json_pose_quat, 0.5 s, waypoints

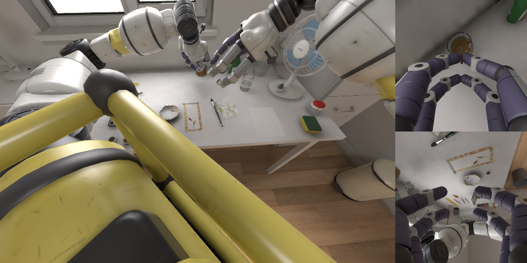R 567 353 256, -32 56 -77, -87 -50 0, 60, tips 29 -43 223, 29 43 222, -29 43 222, -29 -42 222. L 747 633 123, 50 29 -82, 20 -96 -21, 1, tips 29 14 234, 29 -12 234, -29 -10 234, -29 10 234. Camera 128 49 568, 42 39 -82, 68 -73 0
{"right": {"position": [0.567, 0.353, 0.256], "rotation": [0.172, -0.813, 0.470, 0.296], "gripper": 0.060, "thumb": [0.029, -0.043, 0.223], "index": [0.029, 0.043, 0.222], "middle": [-0.029, 0.043, 0.222], "ring": [-0.029, -0.042, 0.222]}, "left": {"position": [0.747, 0.633, 0.123], "rotation": [0.132, -0.951, -0.067, -0.270], "gripper": 0.001, "thumb": [0.029, 0.014, 0.234], "index": [0.029, -0.012, 0.234], "middle": [-0.029, -0.010, 0.234], "ring": [-0.029, 0.010, 0.234]}}

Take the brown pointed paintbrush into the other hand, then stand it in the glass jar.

{"right": {"index": [0.029, 0.043, 0.223], "middle": [-0.029, 0.043, 0.223], "ring": [-0.029, -0.043, 0.223]}, "left": {"position": [0.741, 0.630, 0.131], "gripper": 0.030, "thumb": [0.029, 0.033, 0.234], "index": [0.029, -0.031, 0.234], "middle": [-0.029, -0.030, 0.234], "ring": [-0.029, 0.030, 0.234]}}
